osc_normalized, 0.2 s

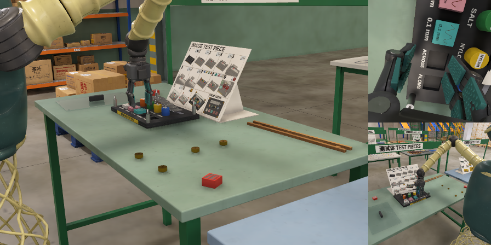R 673 -47 79, 1 1 -100, 90 -44 0, 54. Base. Camera -512 -1258 466, 74 62 -27, 64 -77 -3

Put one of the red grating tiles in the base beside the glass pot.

[-0.177, -0.308, 0.006, -0.001, -0.001, -0.127, 0.03, 0.000, 0.000, 0.000]
